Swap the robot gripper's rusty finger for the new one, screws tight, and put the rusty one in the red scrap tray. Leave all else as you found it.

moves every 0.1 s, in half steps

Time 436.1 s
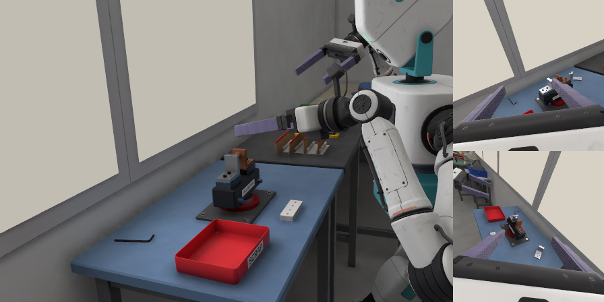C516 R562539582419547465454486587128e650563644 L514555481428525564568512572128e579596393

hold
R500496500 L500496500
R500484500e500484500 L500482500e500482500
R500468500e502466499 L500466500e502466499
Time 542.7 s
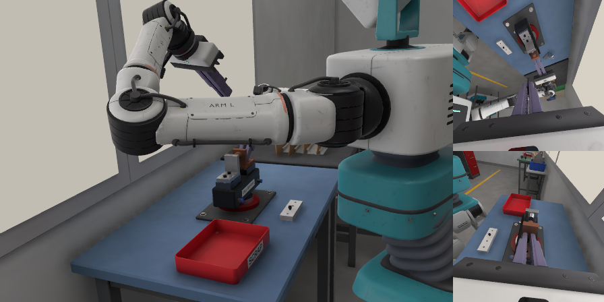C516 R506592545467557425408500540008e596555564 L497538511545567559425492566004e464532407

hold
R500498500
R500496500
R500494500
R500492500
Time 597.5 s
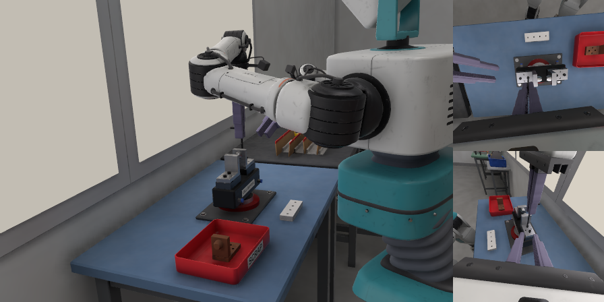C516 R523578563439558446434500575024e633556573 L505576547500600500477500403004e489523475

L499500496499384498500
L501500496499382498500
L505500496500382500500
L508500499500384500500
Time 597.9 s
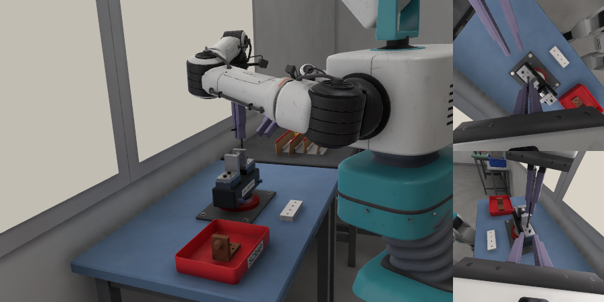C516 R523578563439558446434500575024e633556573 L505576546501600500561500420004e488523474

L509500503500384500500
L508500506499382498500
L506500506499382498500
L504500505500382500500
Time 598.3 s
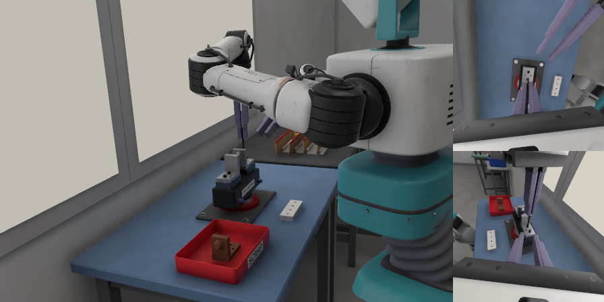C516 R523578563439558446434500575024e633556573 L507576547501600500599499485004e489522474

L503500501498382501500
L500500500498382501500
L500500500500384500500
L500500500500384500500
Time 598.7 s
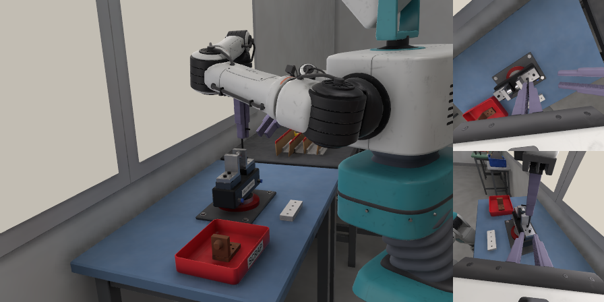C516 R523578563439558446434500575024e633556573 L507576547500600500566500575004e490521475

L500500500500382500500
L500500500500382500500
L500500500500384500500
L500500500499390498500
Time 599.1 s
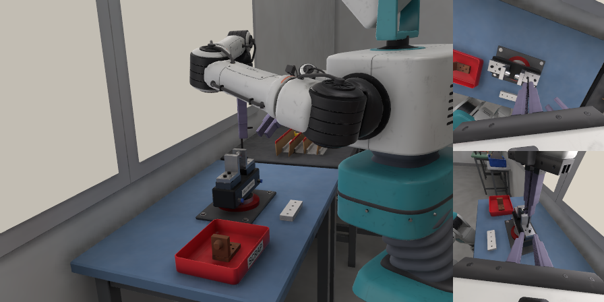C516 R523578563439558446434500575024e633556573 L507576547499600501484499599004e490519474

L500504500497432499500
L500508500498476501500
L500510500
L500508500
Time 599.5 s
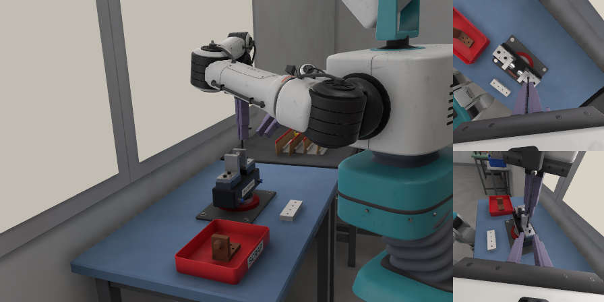C516 R523578563439558446434500575024e633556573 L507577547499600500455500589004e490520475

hold
hold
L501502497500548500500
L501502496500598500500
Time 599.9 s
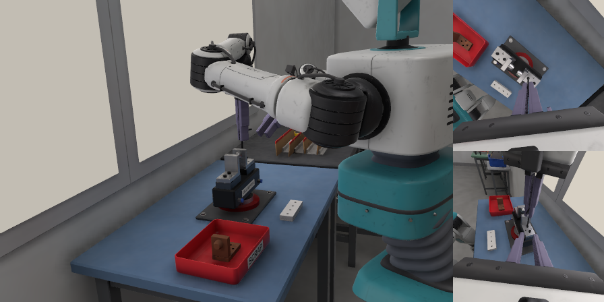C516 R523578563439558446434500575024e633556573 L507578547499600500459500591004e490520475

L500502494500616500500
L498502494500616500500
L498502494500616500500
L496502495499616498500
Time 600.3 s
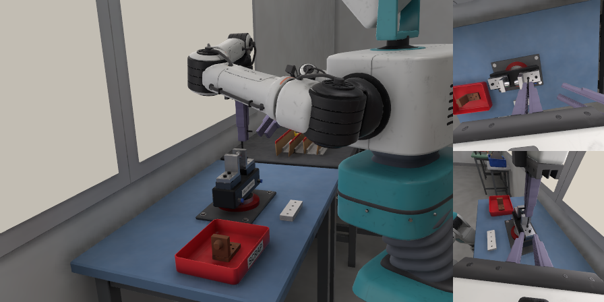C516 R523578563439558446434500575024e633556573 L507578546500600501552500585004e488521473

L497502497500618500500
L497502497500618500500
L495502497500618500500
L496502499500618500500
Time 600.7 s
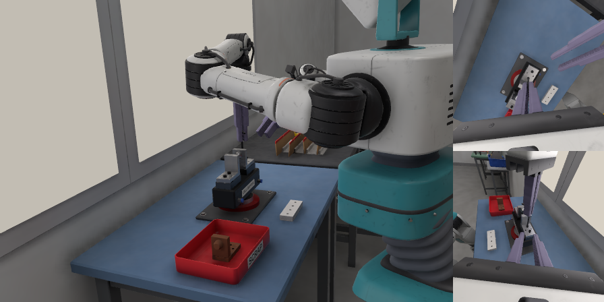C516 R523578563439558446434500575024e633556573 L506578545500600501599500513004e488523473

L496502499498616501500
L496502501498616501500
L496502501500618500500
L497502503500618500500
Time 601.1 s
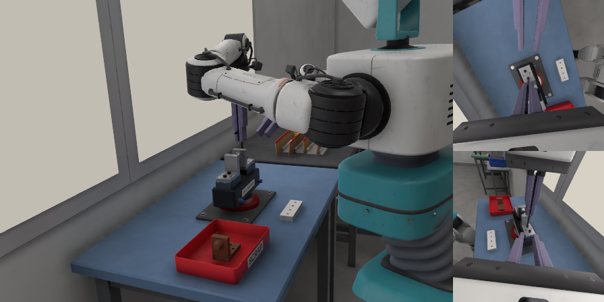C516 R523578563439558446434500575024e633556573 L505578546501600500573500432004e488524473

L497502503500618500500
L497502505500618500500
L499502504500616500500
L499502504501616502500
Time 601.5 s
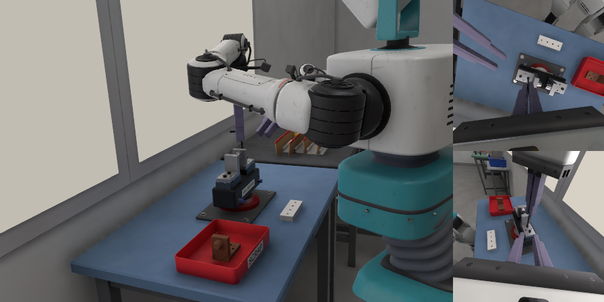C516 R523578563439558446434500575024e633556573 L505578546501600500494500400004e489524474

L501502504501618502500
L501502504500618500500
L503502503500616500500
L505502503501616502500
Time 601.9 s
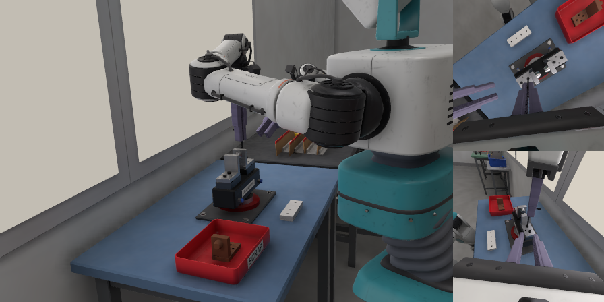C516 R523578563439558446434500575024e633556573 L505578547501600500426500433004e490525475

L505502503501618502500
L504500501500610500500
L503494501500568500500
L502488499500516500500
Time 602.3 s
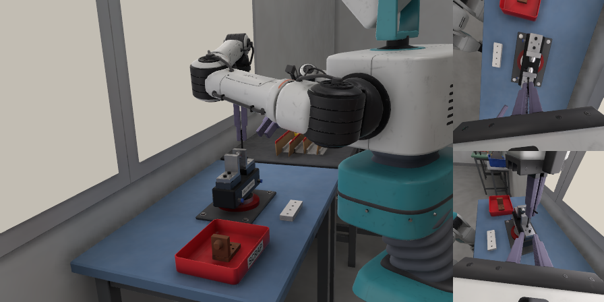C516 R523579563439558446434500575024e633556573 L506578548500600500401500510004e490525476

L498486501500456500500
L496494499500408500500
L496500499500386500500
L495500497500382500500
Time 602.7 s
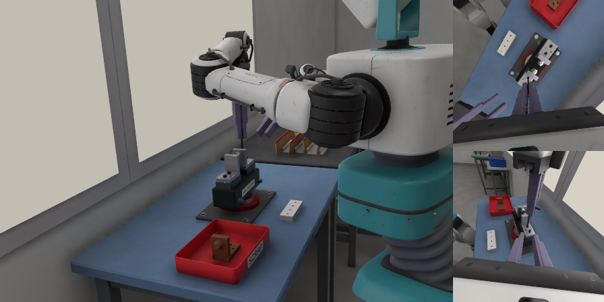C516 R523578563439558446434500575024e633556573 L506576547500600500410500456004e490524476

L497498497499384498500
L497500497499384498500
L499500496500382500500
L500500494500382500500
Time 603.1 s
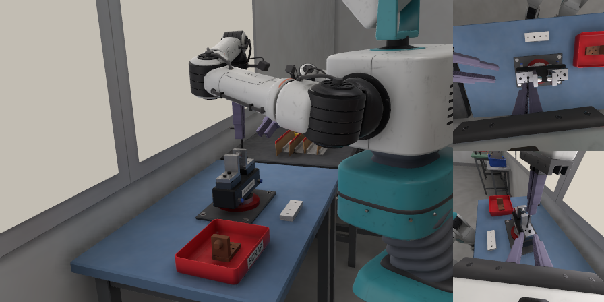C516 R523578563439558446434500575024e633556573 L505576547500600500477500403004e489523475

L500500494500384500500
L501500496499384498500
L504500499499382498500
L507500502500382500500
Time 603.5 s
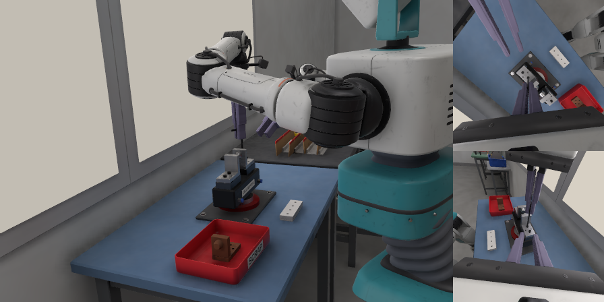C516 R523578563439558446434500575024e633556573 L505576546501600500561500421004e488523474

L509500503500382500500
L509500503500382500500
L506500504500384500500
L504500505500384500500
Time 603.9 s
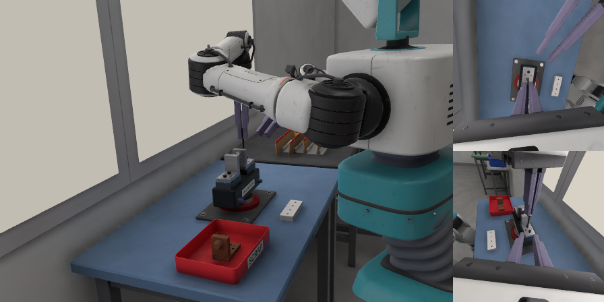C516 R523578563439558446434500575024e633556573 L507576547500600501600500497004e489522474

L501500504499382498500
L500500500500382500500
L500498500500382500500
L500498500500382500500
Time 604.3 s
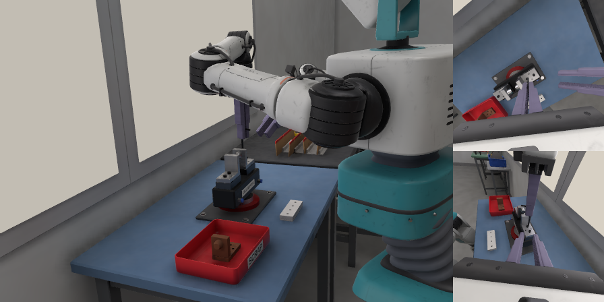C516 R523578563439558446434500575024e633556573 L507576547500600501566500575004e490521474

L500500500499384498500
L500502500500384500500
L500500500498382501500
L500500500497390499500
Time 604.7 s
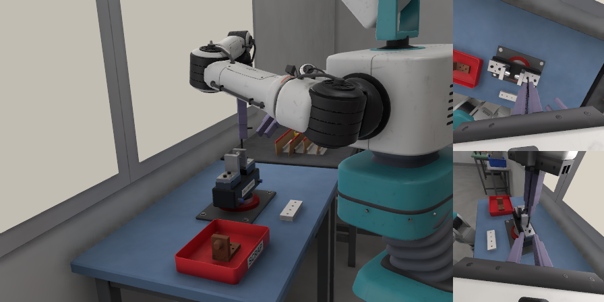C516 R523578563439558446434500575024e633556573 L507576547499600500483500599004e490520475

L500504500500432500500
L500508500500476500500
L499508498
L502508499
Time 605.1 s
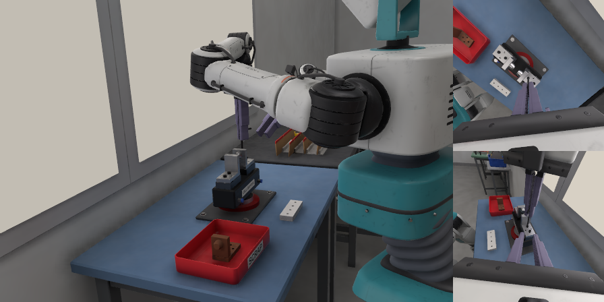C516 R523578563439558446434500575024e633556573 L507577547500600500454500589004e490520475

L500506500
hold
hold
L501502497500548500500
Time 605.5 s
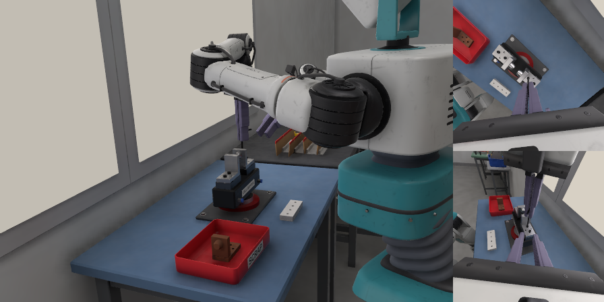C516 R523578563439558446434500575024e633556573 L507578547500600500454500589004e490520475

L501502496500598500500
L500502494500616500500
L500502494500616500500
L498502494500618500500
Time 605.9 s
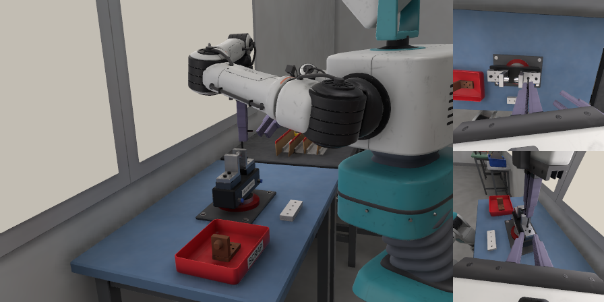C516 R523578563439558446434500575024e633556573 L507578546499600501532500595004e489521474

L496502495500618500500
L496502495500616500500
L495502497500616500500
L495502497498618501500
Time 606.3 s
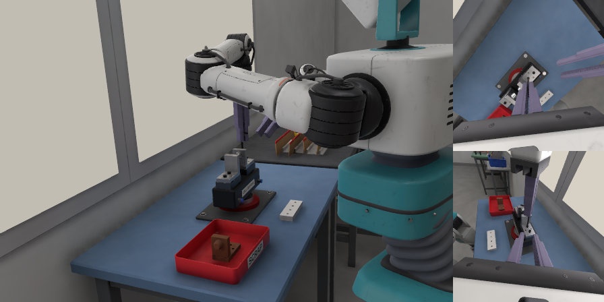C516 R523578563439558446434500575024e633556573 L507578545500600501594500535004e488522473

L496502499498618501500
L496502499500618500500
L496502501500618500500
L496502501500618500500
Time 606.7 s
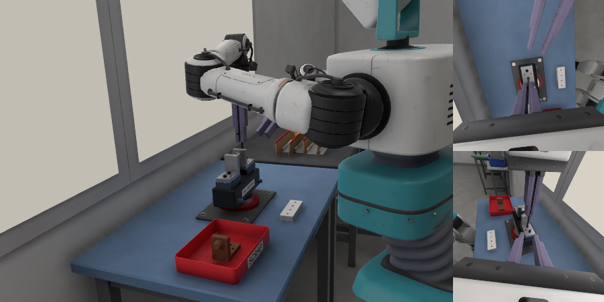C516 R523578563439558446434500575024e633556573 L506578545501600501586500450004e488523473

L497502503498616501500
L497502503498616501500
L497502505500618500500
L499502504500618500500
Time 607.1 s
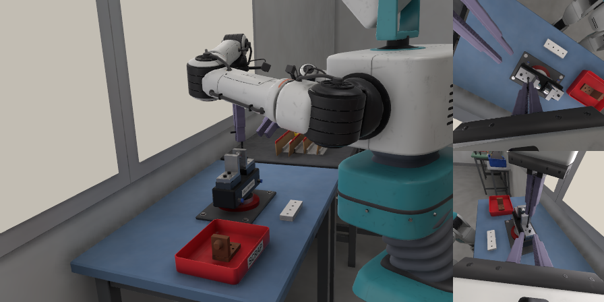C516 R523578563439558446434500575024e633556573 L505578546501600500516500401004e488524474

L499502504500618500500
L501502504500618500500
L503502503500616500500
L503502503500616500500
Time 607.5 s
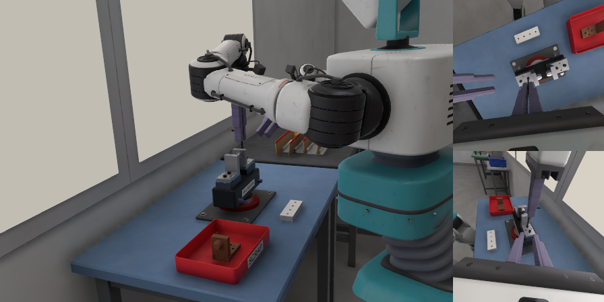C516 R523578563439558446434500575024e633556573 L505578547501600500434500425004e490525475

L505502503500618500500
L504502501500618500500
L504500501500610500500
L504494499500568500500
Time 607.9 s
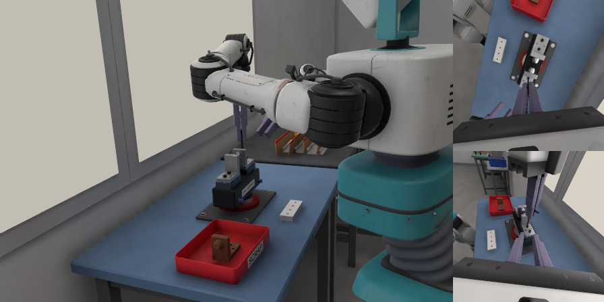C516 R523578563439558446434500575024e633556573 L506578548500600499400500502004e490525476

L502488499500516500500
L498486501500454500500
L496494499500406500500
L496500499500388500500
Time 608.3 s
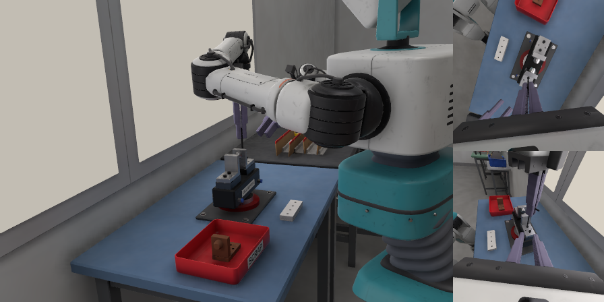C516 R523578563439558446434500575024e633556573 L506576547500600499403500476004e490524476

L495500497500384500500
L497498497500382500500
L497500497500382500500
L499500496499384498500
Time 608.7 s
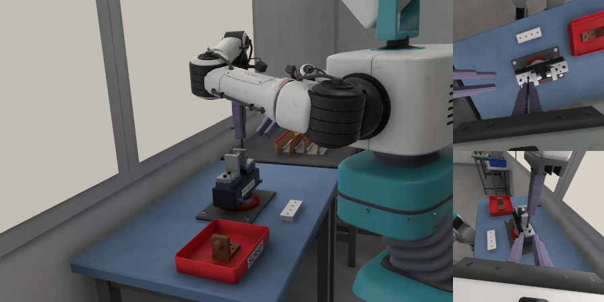C516 R523578563439558446434500575024e633556573 L505576547500600500457500410004e490523475

L498500494499384498500
L500500494500382500500
L501500496500382500500
L504500499500384500500
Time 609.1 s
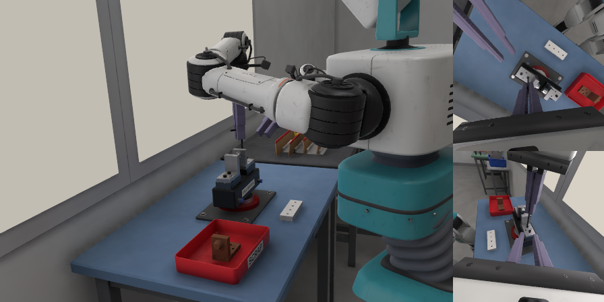C516 R523578563439558446434500575024e633556573 L505576546500600500542500409004e488523474

L509500501499384498500
L509500503500382500500
L508500504500382500500
L506500504500382500500
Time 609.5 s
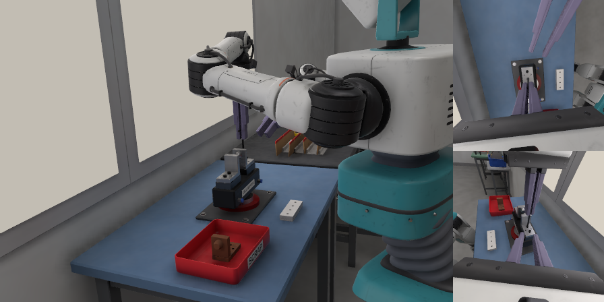C516 R523578563439558446434500575024e633556573 L507576546500600500597500475004e489522474

L504500505500382500500
L503500503500384500500
L501498502500384500500
L500498500500382500500
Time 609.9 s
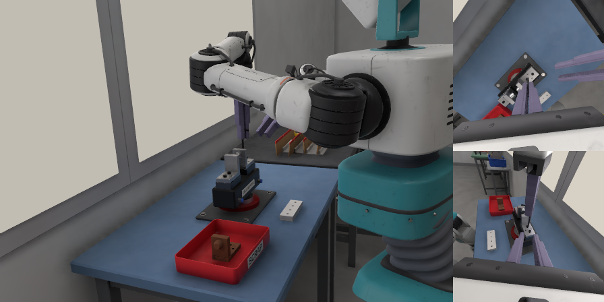C516 R523578563439558446434500575024e633556573 L507576547500600501581500559004e490521475

L500500500500382500500
L500500500500382500500
L500500500499382498500
L500500500499384498500
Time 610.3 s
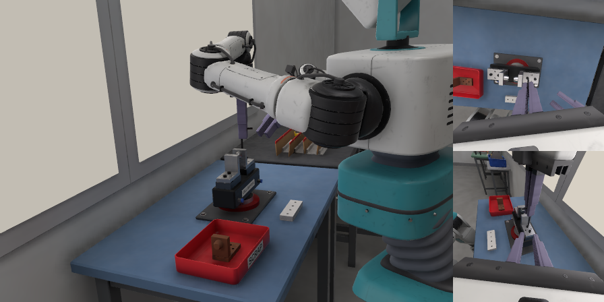C516 R523578563439558446434500575024e633556573 L507576547500600500505500600004e490520474

L500502500498392501500
L500504500498432501500
L502508499500476500500
L499510498
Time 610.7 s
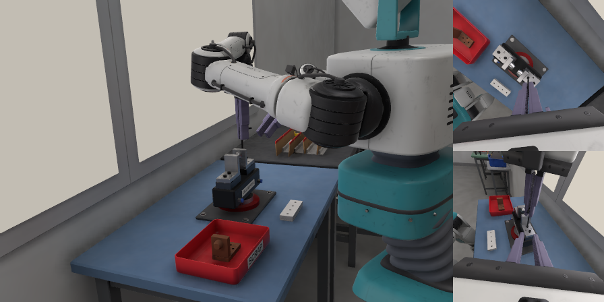C516 R523578563439558446434500575024e633556573 L507577547500600500455500589004e490520475

L499508498500500500500
hold
L500502500
hold
hold
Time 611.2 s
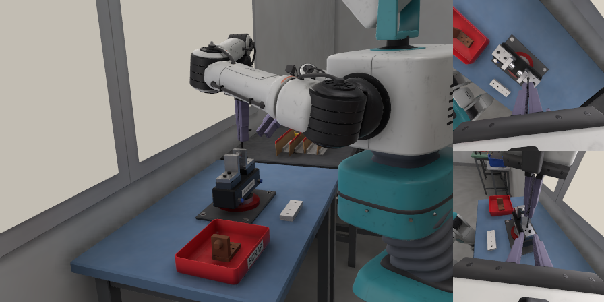C516 R523578563439558446434500575024e633556573 L507578547499600500455500589004e490520475

L501502497500548500500
L501502496500598500500
L500502494500616500500
L498502494500616500500
